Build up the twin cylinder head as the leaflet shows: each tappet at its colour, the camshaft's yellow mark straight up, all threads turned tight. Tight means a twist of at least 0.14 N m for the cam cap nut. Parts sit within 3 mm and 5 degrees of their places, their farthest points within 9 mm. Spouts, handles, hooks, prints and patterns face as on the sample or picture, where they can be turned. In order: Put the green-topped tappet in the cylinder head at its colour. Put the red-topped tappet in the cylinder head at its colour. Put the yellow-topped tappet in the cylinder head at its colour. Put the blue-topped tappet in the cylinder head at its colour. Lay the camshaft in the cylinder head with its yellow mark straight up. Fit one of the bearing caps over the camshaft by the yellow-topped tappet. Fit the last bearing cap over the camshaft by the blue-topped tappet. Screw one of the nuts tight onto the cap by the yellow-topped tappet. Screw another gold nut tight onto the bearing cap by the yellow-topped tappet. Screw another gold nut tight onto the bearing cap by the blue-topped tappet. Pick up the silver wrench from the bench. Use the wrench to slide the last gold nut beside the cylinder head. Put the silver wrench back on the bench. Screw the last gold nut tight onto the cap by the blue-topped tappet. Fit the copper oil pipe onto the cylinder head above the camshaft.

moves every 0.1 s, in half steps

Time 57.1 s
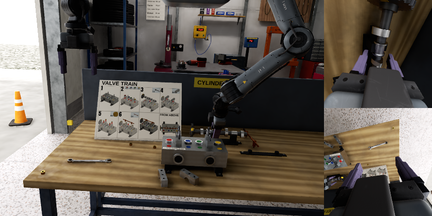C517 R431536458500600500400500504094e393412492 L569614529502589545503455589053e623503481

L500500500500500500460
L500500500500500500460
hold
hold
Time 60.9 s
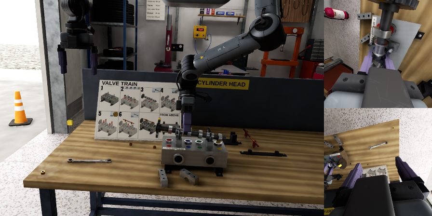C517 R431536458500600500400500504094e393412492 L528592474499589455502545589032e587496460

hold
hold
hold
L498492502496500502500
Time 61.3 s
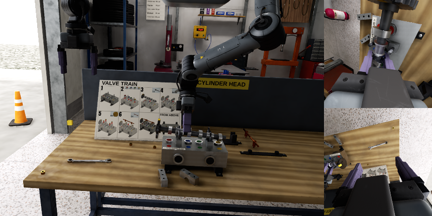C517 R431536458500600500400500504094e393412492 L528592474498589455503545589032e586495460

L498492500494500502500
L498494500492500502500
L496496500490500500500
L496498502490500500500
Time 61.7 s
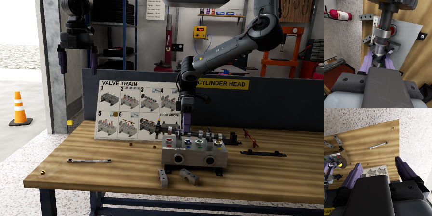C517 R431536458500600500400500504094e393412492 L528593474499587450503550587032e585496461

L496500502490500502500
L498504500
L498508500496500502500
L498512500
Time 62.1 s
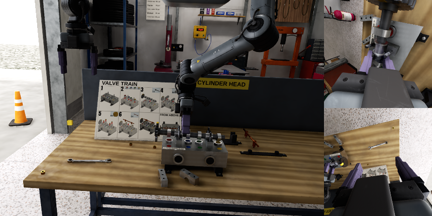C517 R431536458500600500400500504094e393412492 L527595475498585447502553585032e582497462

L500514496
L500516496
L500518496
hold
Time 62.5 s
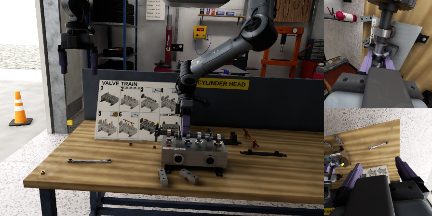C517 R431536458500600500400500504094e393412492 L527595475497583445502555583032e580496462

L500518496502500498500
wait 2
L500514496
L500510496
L500504498
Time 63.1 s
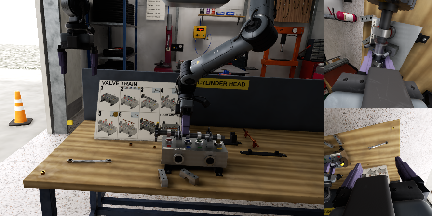C517 R431536458500600500400500504094e393412492 L527595475497583445502555583032e581497462

L500496498
L502490498
L502486500
L502484500
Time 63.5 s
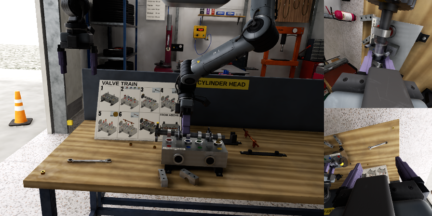C517 R431536458500600500400500504094e393412492 L527595474498584446503554584032e582497462

hold
L500490500
hold
hold
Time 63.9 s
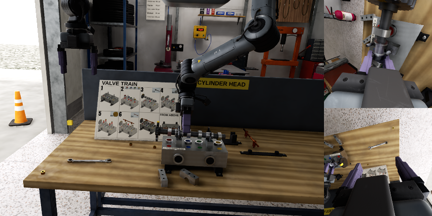C517 R431536458500600500400500504094e393412492 L528594475498584446502554584032e583497462

hold
L498494502498500500500
hold
L498498502
L500502500496500500500
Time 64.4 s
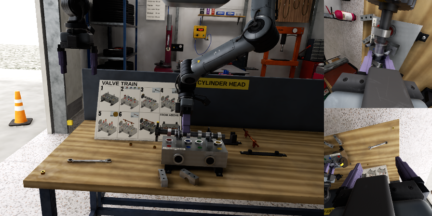C517 R431536458500600500400500504094e393412492 L527595475499584446503554584032e582497463

L500506498
L498508500
L498506500
L498502500
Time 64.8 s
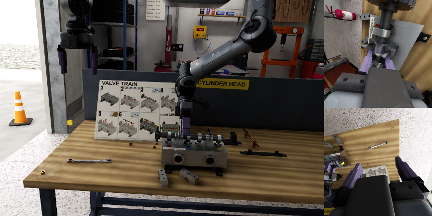C517 R431536458500600500400500504094e393412492 L527597475500584445503555584032e580498464

hold
hold
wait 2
L498498498498502504500
hold
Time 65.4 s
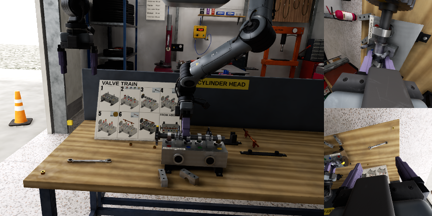C517 R431536458500600500400500504094e393412492 L527598475498583445503555583032e580497463

hold
L498498498500500502500
hold
hold
R500500500500488500500 L498506496500500502514
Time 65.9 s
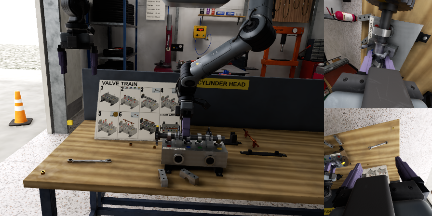C517 R431536458500600500400500503094e393412492 L527598475498584445503555583032e579497463

R500500500500472500500 L498504498
R498500502500452500500 L498500500
R500502504500436500500 L498492504
R502502504500426500500 L498478512
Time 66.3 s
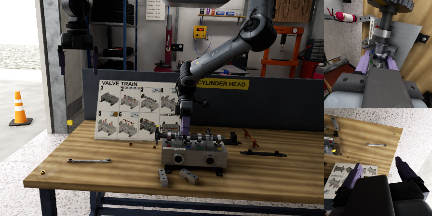C517 R431536458500600500407500463094e394411491 L527596475497583445503555583046e580497463

R502504504500420500500 L505466518502500500500
R502504504500418500500e511484482 L512452511504500500500
R500502506500418500500 L526442499506500500500
R502502504500418500500 L549442484512500500500
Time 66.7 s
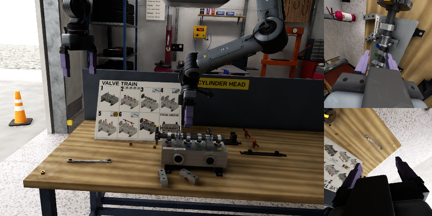C517 R431537460500600500447500415094e396408487 L531585477497586449503551586046e591498463

R502504504500418500500e513486481 L571450473518500499500
R502504504500418500500 L589462464522500497500
R502502504500420500500 L597476462526500497500e596432452
R502504506500420500500 L601488462528500499500e586406438
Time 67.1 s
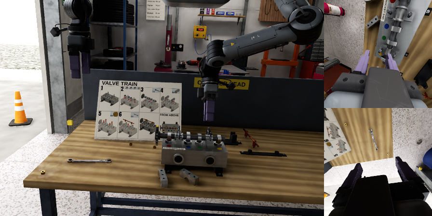C517 R432538461500600500506500400094e398405483 L550578469498594465504535594046e614489456

R502504504498418500500 L602494460528500499500e588400452
R502504506500418500500 L603498464530500499500e595408478
R502502504500418500500 L601500466530500499500e592420500
R502502502500418500500 L599502464528500499500e583434513
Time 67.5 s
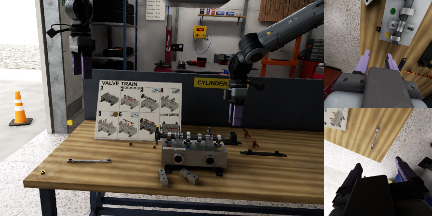C517 R432539461500600500564500423094e401402480 L573577461499599486504514599046e634469450

R500504506500420500500 L591504466526500499500e569446517
R500504506500420500500 L573504473520500499500e547462516
R502502506500418500500 L549502482514500499500
R500502506500420500500e498504500 L526502491508500500500
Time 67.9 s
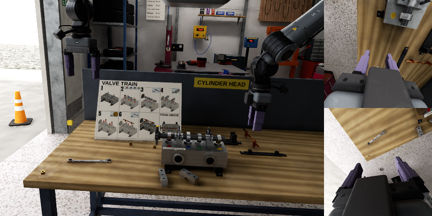C517 R433539463500600500597500475094e405401476 L587578456499600500504500600046e646460454

R500502504500426500500 L508502498
R500502502500444500500 L502502500
R502502502500462500500
R500502502500480500500
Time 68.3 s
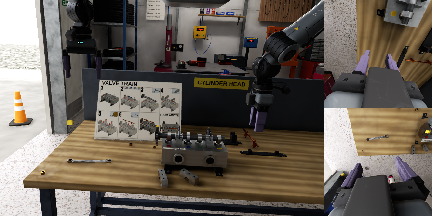C517 R433540463500600500599500513094e405401475 L588578455499600500504500600046e646460454

hold
hold
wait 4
L500500502
hold
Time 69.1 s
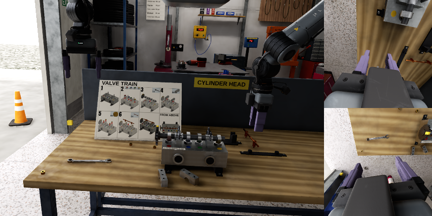C517 R433540463500600500599500514094e405401475 L588578456499600500504500600046e646460454

hold
hold
R490504512500502500500
R477510527500506500500
R460518546500512500500
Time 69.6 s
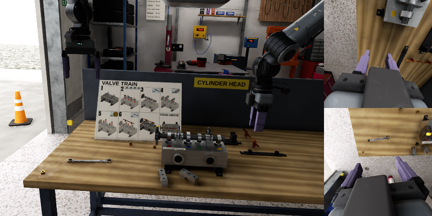C517 R431541465500600500599500513094e403402477 L588578456500600500504500600046e646460454

R447526562500518500500
R437532575500520500500
R433532577500522500500e472514551
R433532577500522500500e480512541
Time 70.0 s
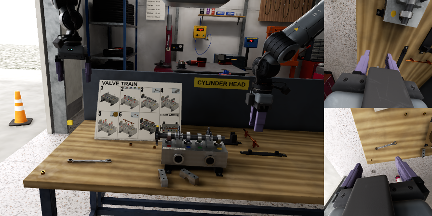C517 R417548481500600500600500497094e395405490 L588578456499600500504500600046e646460454

R435530577500520500500e482514539
R441528570500520500500e485518531
R448524558500516502500
R466516539500510502500
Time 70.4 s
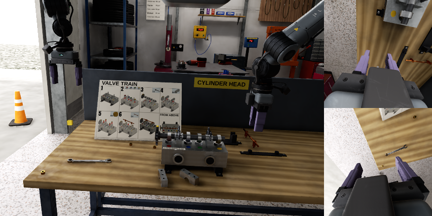C517 R404554497500600500598500482094e392409496 L588578456499600500504500600046e646460454

R483508521500506500500
hold
R498500502
R500500500
hold
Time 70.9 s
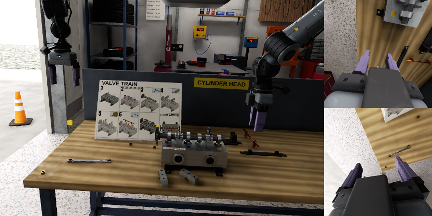C517 R401555499500600500598500480094e392410498 L588578456500600500504500600046e646460454

R502500498500500500460
R510502496500498500460
R522506491500496500460
R545512480500490500500
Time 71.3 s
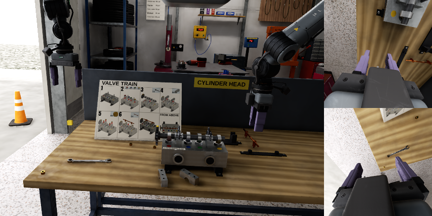C517 R405556498500600500598500482086e391411498 L588578456500600500504500600046e646460454

R569518469500486500500
R585522465500484500465
R591524462500482500500e476582559
R577520467500484500500e477594585
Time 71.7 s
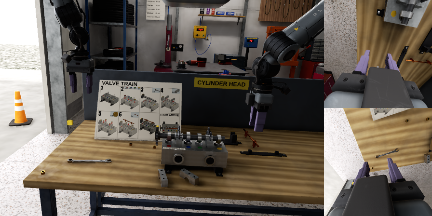C517 R424561490500600500600500495045e387423505 L588578456500600500504500600046e646460454

R555514474500488500500
R545512478500490502500e507624614 L498500500
R547514478500490502500e522632599
R567520471500488498500e543642560
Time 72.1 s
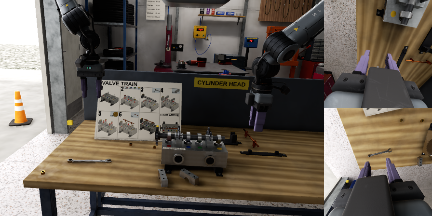C517 R435564485500600500600500503044e388449528 L587578456500600500504500600046e646460454

R581524467502484500500e551644526
R592528460500482500500e564640493
R596530456500480500500
R598530458500480500500e566602445
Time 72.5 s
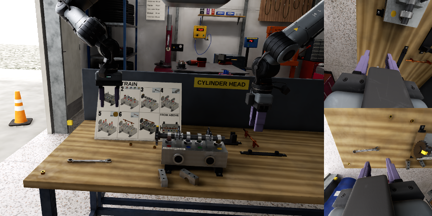C517 R455570476500600500598500518044e402480528 L588578456500600500504500600046e646460454

R598530456500480500500e557572422
R596532456500480500500e550554410
R594534456500482500500e552542406 L500500500
R594534458500482500500e563542419
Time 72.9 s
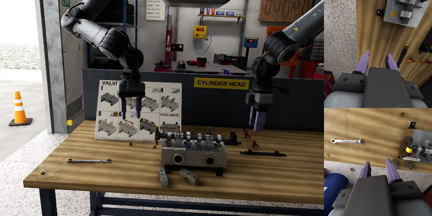C517 R476578466500600500595500532044e414493509 L588578456500600500504500600046e646460454

R594534458500480500500e575546437
R594538460500480500500
R594540460500482500500
R592542460500482500500
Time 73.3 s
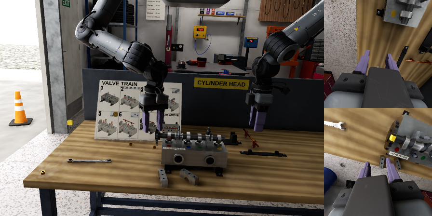C517 R498586457499600500589500546044e432503496 L588578456500600500504500600046e646460454

R590544460500482498500
R588546460500482498500
R587550462498482500500
R583558465498484500500
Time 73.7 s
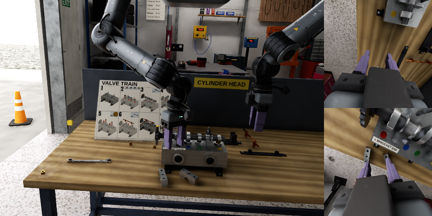C517 R517598448499600500581500558044e450506485 L588578456500600500504500600046e646460454

R577566467500486498500
R561566473500488498500
R541560482498492500500
R522544491498496500500
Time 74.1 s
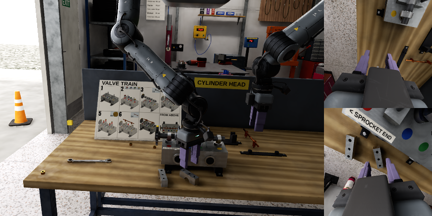C517 R529611443499600500577501564044e469504477 L588578456500600500504500600046e646460454

R508526496500498498500
R500512498
hold
hold
hold
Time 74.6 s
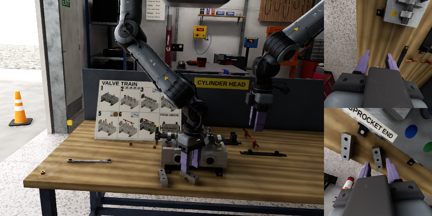C517 R530614443500600500576500565044e472504477 L588578456500600500504500600046e646460454

hold
R500500502
hold
hold
hold
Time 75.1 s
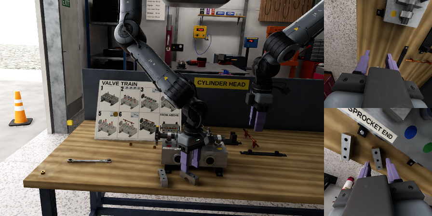C517 R530614443500600500576500565044e472504477 L588578456500600500504500600046e646460454

R500506500
R500514500
R500522498
R500526498
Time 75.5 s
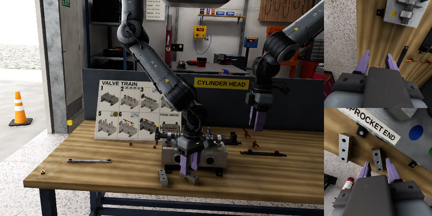C517 R529617443500600500576500565044e475504477 L588578456500600500504500600046e646460454

R500522500
R500516500
R500508500
R500502500
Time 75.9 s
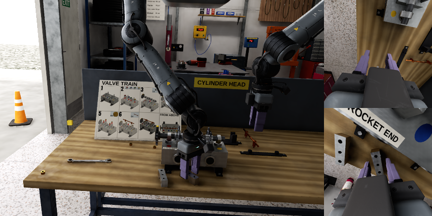C517 R530620443500600500576500565044e478504477 L588578456500600500504500600046e646460454

hold
hold
R500500500500500502460
R500500500500500502460
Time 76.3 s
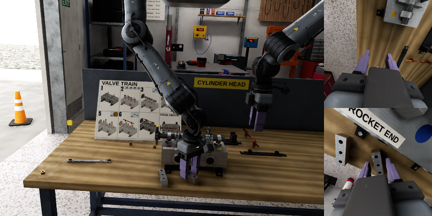C517 R529620443499600500576500565044e478504477 L588578456500600500504500600046e646460454

R500500500500500500460
hold
hold
R500500500500500500466
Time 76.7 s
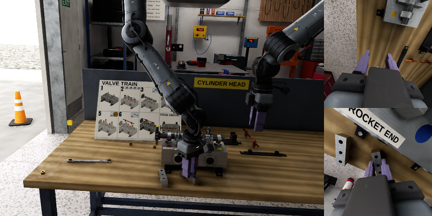C517 R529620443500600500576500565022e478504477 L588578456500600500504500600046e646460454

hold
hold
R500498500
R500492500
R502482500
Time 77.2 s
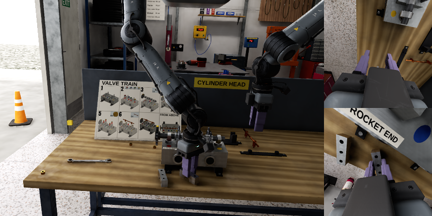C517 R529619443499600500576500565022e478504477 L588578456500600500504500600046e646460454

R502458500
R504434504500502500500e448506508
R506414510500506500500
R513402519500512500500
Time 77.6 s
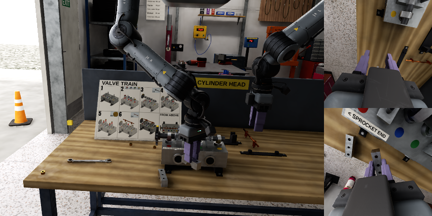C517 R531603444500600500578500562022e468505478 L587578456499600500504500600046e646460454

R519400527500518500500
R526406537502526500500
R532420547502532502500e534526557
R538434552500534502500e557532580
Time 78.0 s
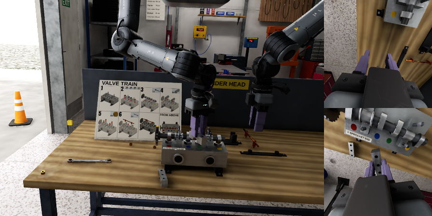C517 R536584453500600500589500545022e468509487 L588578455499600500504500600046e646460454

R540452558500536500500e568532597
R538470558500540500500e562524604
R536484559500540502500e538514589
R536494559500538502500e510506556
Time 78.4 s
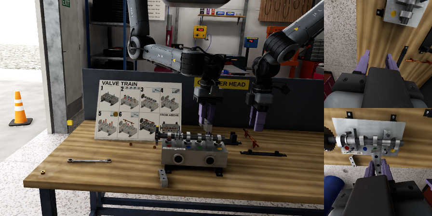C517 R545578466499600500599501517022e480515508 L588578456500600500504500600046e646460454

R534508551500534500500e489502518
R530518543500528500500
R521520529500520498500
R513518517500512498500
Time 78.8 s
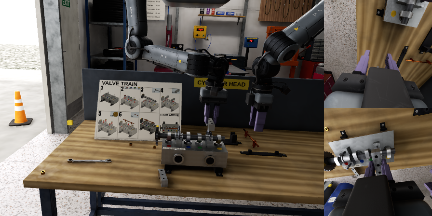C517 R550581474499600499600501498022e477515509 L588578456500600500504500600046e646460454

hold
R500502502
hold
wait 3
R500500498
